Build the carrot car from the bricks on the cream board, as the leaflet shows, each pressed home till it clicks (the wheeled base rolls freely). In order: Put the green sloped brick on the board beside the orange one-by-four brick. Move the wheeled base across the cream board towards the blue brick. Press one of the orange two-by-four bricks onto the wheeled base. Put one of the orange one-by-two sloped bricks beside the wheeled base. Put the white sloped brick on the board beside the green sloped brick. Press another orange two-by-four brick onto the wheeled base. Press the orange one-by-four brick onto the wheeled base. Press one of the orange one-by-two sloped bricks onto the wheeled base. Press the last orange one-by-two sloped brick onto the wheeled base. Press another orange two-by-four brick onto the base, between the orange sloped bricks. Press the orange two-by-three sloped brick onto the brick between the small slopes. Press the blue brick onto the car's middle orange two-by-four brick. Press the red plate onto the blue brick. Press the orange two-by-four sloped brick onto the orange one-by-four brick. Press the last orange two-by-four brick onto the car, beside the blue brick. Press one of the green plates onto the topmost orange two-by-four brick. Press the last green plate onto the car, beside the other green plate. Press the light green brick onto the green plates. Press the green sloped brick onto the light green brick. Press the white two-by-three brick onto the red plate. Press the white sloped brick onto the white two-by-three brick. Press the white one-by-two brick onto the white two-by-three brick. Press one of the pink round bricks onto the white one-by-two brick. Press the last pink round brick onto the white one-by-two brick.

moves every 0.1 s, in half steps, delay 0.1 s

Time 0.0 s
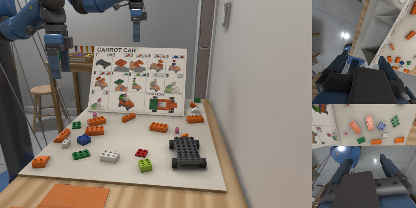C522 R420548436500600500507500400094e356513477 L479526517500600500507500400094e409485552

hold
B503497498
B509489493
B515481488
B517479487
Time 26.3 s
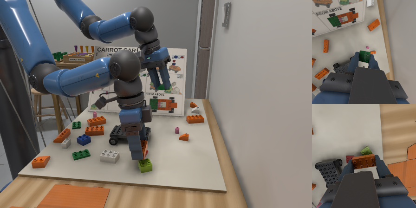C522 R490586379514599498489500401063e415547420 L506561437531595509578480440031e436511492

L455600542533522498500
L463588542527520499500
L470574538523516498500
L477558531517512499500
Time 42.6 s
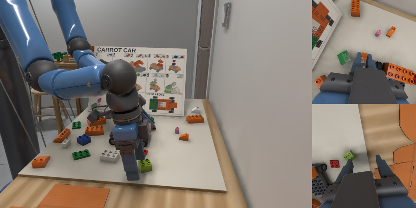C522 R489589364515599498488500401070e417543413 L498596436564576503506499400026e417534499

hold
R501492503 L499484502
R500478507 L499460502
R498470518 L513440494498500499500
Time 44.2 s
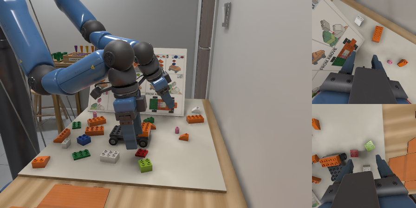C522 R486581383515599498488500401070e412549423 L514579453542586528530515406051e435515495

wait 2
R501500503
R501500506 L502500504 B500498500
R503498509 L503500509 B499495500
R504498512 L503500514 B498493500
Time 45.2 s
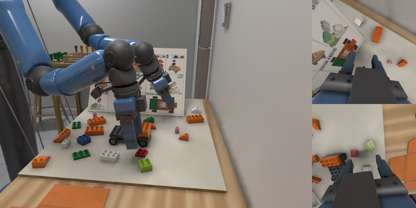C522 R487581384515599498488500401070e411549420 L514579453543586528530515406051e434520494

R507498529 L507498529 B497486500
R507498529 L507498529 B497485500
R507500529 L507500529 B496485500
R507500529 L508498527 B497485500
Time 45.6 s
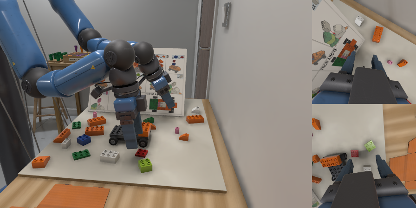C522 R487581384515599498488500401070e410550417 L514579454542586527530515406051e431524492

R507500529 L507500529 B497486500
R508500527 L506500528 B497487500
R508500524 L507500526 B497488500
R505498522 L506498523 B498489500
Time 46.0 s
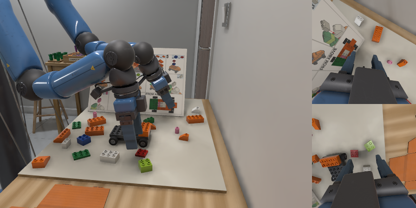C522 R486581384515599498488500401070e408550413 L514579453543586527530515406051e429528490

R502498518 L505498518 B498491500
R503500514 L504500512 B498493500
R503500509 L502500508 B499495500
R501498506 L501500506
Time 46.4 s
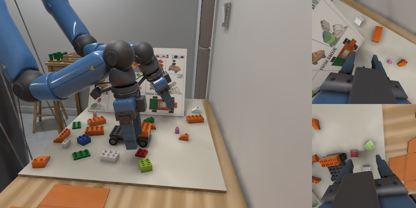C522 R486581383515599498488500401070e407550410 L514579453543586528530515406051e428530488

R502498504 L501500506
R503500507 L500500507 B500499499
R502500511 L500500512 B500497498
R501500513500498500500 L500498514 B500495498
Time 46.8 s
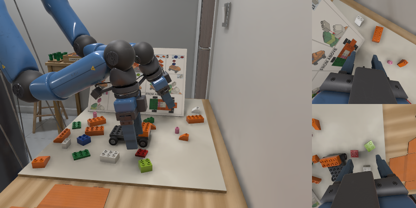C522 R487581384515599498488500401070e407550410 L514579454543586528530515406051e428530488

R502500516 L502498516500498500500 B500494497
R506498520500498500500 L501500520 B500492496
R507498526 L500500529500498500500 B500491495
R507498530500498500500 L502500534 B500490495
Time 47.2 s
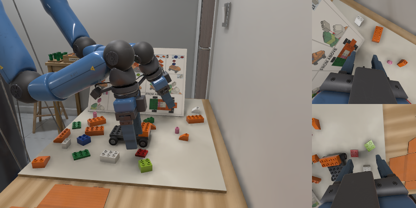C522 R486581384515599498489500401070e406550408 L514579453543586527530515406051e427532487

R507500533500498500500 L502500537500498500500 B500489494
R510500537500498500500 L502500539500496500500 B501488493
R509500539500496500500 L502498542 B501487492
R510500541 L503500544502496501500 B500486492
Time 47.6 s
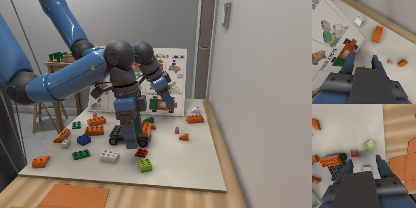C522 R486581384515599498488500401070e406550405 L514579454543586527530515406051e426536486

R512500545500496500500 L503500549 B500485492
R512498547 L502498550501496498500 B500485492
R511498548501496498500 L503498550 B501485491
R510500550 L504500553500496500500 B501484491
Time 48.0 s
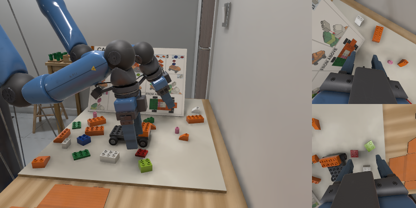C522 R487581384515599498488499401070e405550400 L514579454543586528530515406051e424539483

R512500551500496500500 L503500555500496500500 B500484491
R514500549 L502500554500496500500 B500483491
R511498550502496501500 L502498554500496500500 B500483490
R511498551502496501500 L503500554500496500500 B501484491
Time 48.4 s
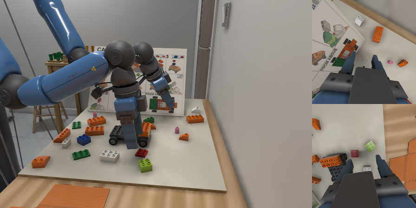C522 R487581384515599498488499401070e403550395 L514579454543586527530515406051e423543480

R510500549500496500500 L504500552500496500500 B500485491
R512500547500496500500 L502500551502496501500 B500485491
R512500547500496500500 L502500548502496501500 B500485492
R511498544 L501498546 B501485492
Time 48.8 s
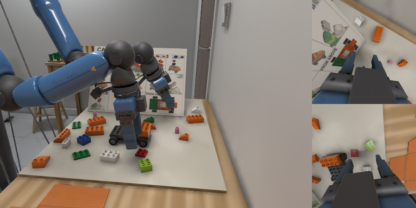C522 R486581384514599498489500401070e403549390 L514579454543586527530515406051e421545476

R509498540501498498500 L503500542500498500500 B501486493
R508500538501496498500 L505500540500496500500 B501487493
R507500535 L502500537 B500489494
R508498530500498500500 L501500536500498500500 B500490494
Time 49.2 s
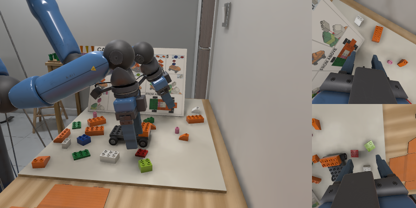C522 R487581384515599498489500401070e402548386 L514579453542586528530515406051e420547473

R506498529 L501498531 B500491495
R506500525500498500500 L501498527501498498500 B500492495
R505500518 L501500521 B500494496
R504498515 L501500516500498500500 B500495497
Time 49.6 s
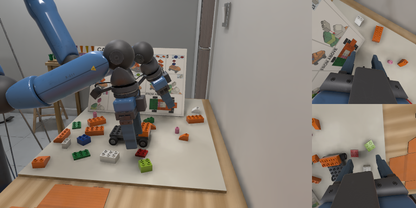C522 R486581384515599498488500401070e402548384 L514579454543586527530515406051e419548470

R503498512 L501500512 B500496498
R501500507 L499500506
hold
L499498502
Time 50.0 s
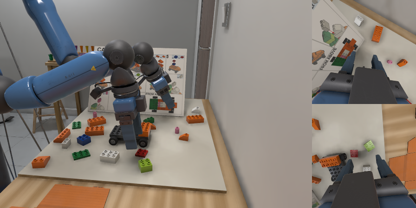C522 R486581383515599498488500401070e402547382 L514579453543586528530515406051e419548469

hold
L500500500
hold
hold
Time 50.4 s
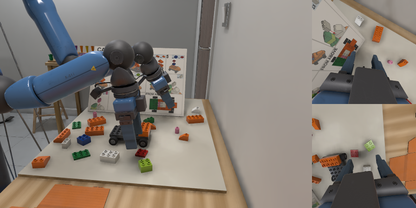C522 R486581384515599498488500401070e402547383 L514579454543586528530515406051e419548469

hold
hold
R517498497501500494504 L513478510500504504500
R534498493501500487500 L530458520501508512500
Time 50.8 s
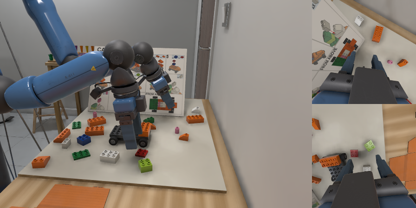C522 R487581384516599498488500401070e402547383 L514579454542586527529516406051e419548469

R541498492500500480500 L551446534502512519500
R544500491500500476500 L568446548503516523500
R538498493502500481500 L584446558502520529500
R528498495500500489500 L586452561501522531500
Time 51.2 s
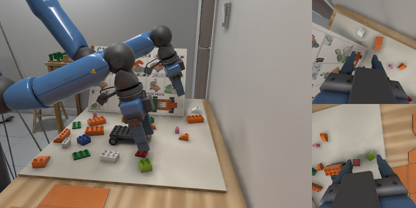C522 R495581382528596499488502401074e402547382 L525569461534591525519520404051e433540469

R517498497 L582462557500522529500
L572474550500520524500
L553490537500516520500
L535504525499510513500
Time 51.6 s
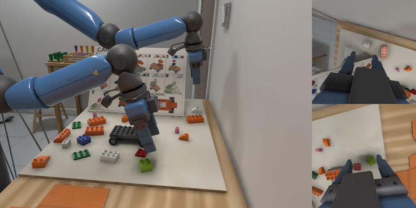C522 R499580381533595499488503401074e403547382 L544560474515596522497522403051e455518474

L518508513
L505504504500502500500
hold
hold
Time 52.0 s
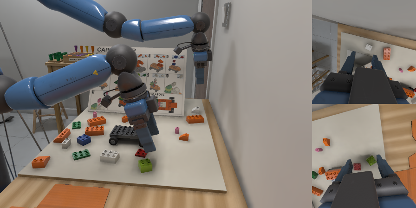C522 R499580381533595499488503401074e403547382 L547562477512597521492522403051e461508475

hold
L501502498
Re500508500 L501508498e501506498
R500498500e504516500 L500516500e500516500
Re506522501 L500522500e500524500
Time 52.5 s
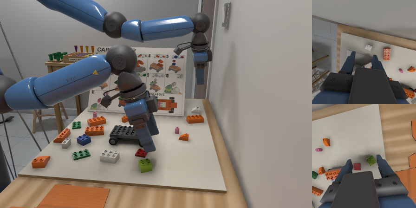C522 R499580381533594499488503401074e403547382 L547562476512597521492522403051e461508475

Re509524500 L500526500e500528500
Re509528500 L500532500e500534500
Re511530500 L498534499e500538500
Re512532499 L498536499e500538500
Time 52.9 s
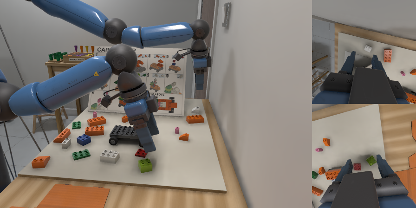C522 R499580381533594499488503401074e405553382 L547569477512597521492522403051e461514475

Re513532499 L500538500e500538500
Re513532499 L499540502e500540500
Re513530499 L499538502e500540500
Re513530499 L500536500e500538500
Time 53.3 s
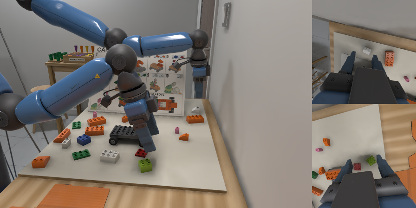C522 R499580381533594499488503401074e407559382 L547577477512597521492522403051e461523475

Re513526499 L500532500e500534500
Re511522500 L500528500e500528500
R499500502e509518500 L500522500e500522500
Re506514501 L498516499e500516500
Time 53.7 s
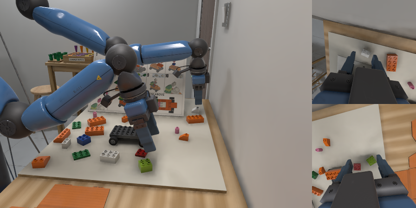C522 R499580381533594499488503401074e410565382 L547585477512597521492522403051e461531475

R500500500 L498508499e502510501
hold
hold
L500512500
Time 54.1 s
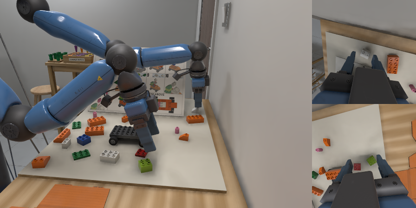C522 R499580381533594499488503401074e412567382 L547587476512597521492522403051e461533475

L500526500
L500530500
L500530500
L500524500
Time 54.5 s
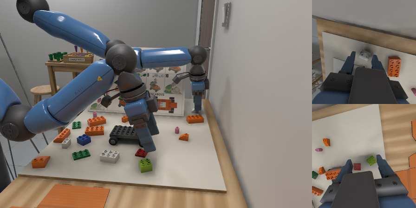C522 R499580381533595499488503401074e411567382 L547592476512597521492522403051e461533475

L500516500
L500508500
hold
hold
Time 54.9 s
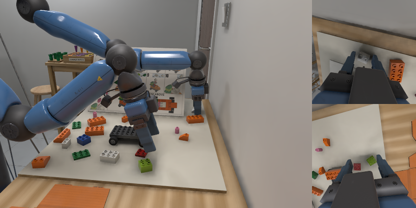C522 R499580381533595499488503401074e411567382 L548596476512597521492522403051e462533475

L498498499499500502460
L498498499499500502460
L500498500500500500460
L500500500
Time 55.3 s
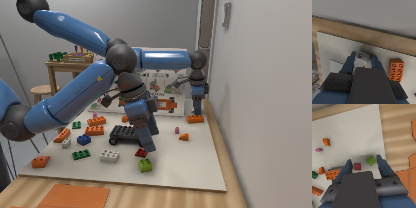C522 R499580381533595499488503401074e411567382 L547596476511597521492521403043e462532475

L500500500500500500464
hold
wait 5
L500496500
Re494494499 L500490500e498494499
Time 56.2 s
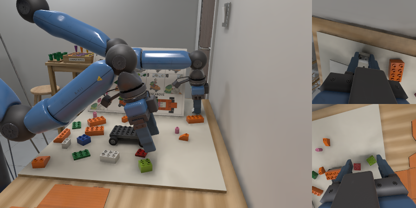C522 R499580381533595499488503401074e411567382 L547595476511597521492522403032e462532475

R500502500e489490500 L500484500e498484499
Re487486499 L498478499e500478500
Re487482499 L498474499e500476500
Re487480499 L500472500e500472500
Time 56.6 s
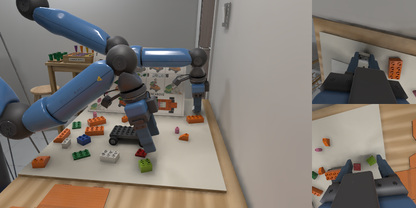C522 R499581381533595499488503401074e410565382 L547592476511597521492522403032e462529475

Re485478500 L500468500e500468500
Re483474499 L500464500e500466500
Re483472499 L500462500e498464499
Re485472500 L497460501e498464499
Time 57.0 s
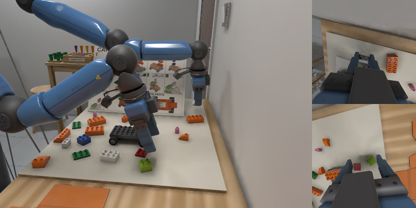C522 R499581381533595499488503401074e407560382 L548585476511597521492522403032e462522475

Re485470500 L499456502e498464499
Re485470500 L500456500e500462500
Re485470500 L500456500e499464497
Re487470499 L500458500e500464500
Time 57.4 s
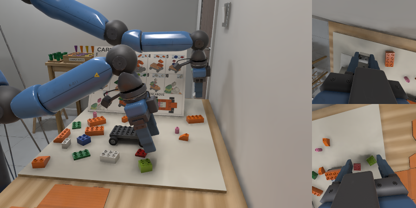C522 R499581381533595499488503401074e405553382 L547576476511597521492522403032e462514475

Re487470499 L500462500e500464500
Re489468500 L500462500e500462500
Re489466500 L500462500e500462500
Re489466500 L500462500e500462500
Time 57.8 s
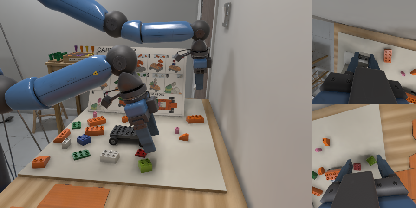C522 R499581381533595499488503401074e402546382 L547567476511597521492522403032e462506475

Re489466500 L500466500e500462500
R498498499e491466500 L498470499e500462500
Re492466499 L498472499e500462500
R500498500e494474499 L500478500e500472500
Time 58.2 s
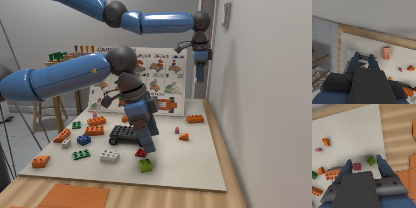C522 R499581381532595499488503401074e401539382 L548561476511597521492522403032e462497475

Re496484500 L500482500e500482500
L500488500e498488499
L500492500e498492499
hold
